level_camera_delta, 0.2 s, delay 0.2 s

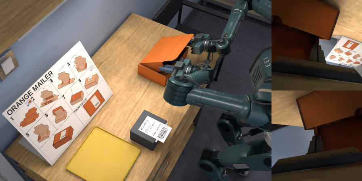R 227 1037 1054, -79 34 52, -57 -7 -82, 2. L 121 1034 883, -82 33 47, -47 8 -88, 2. Base. Camera 1143, 0 81 59, 100 0 0

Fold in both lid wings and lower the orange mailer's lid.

R502514496507499510499 L503513500507499513512 B500500500
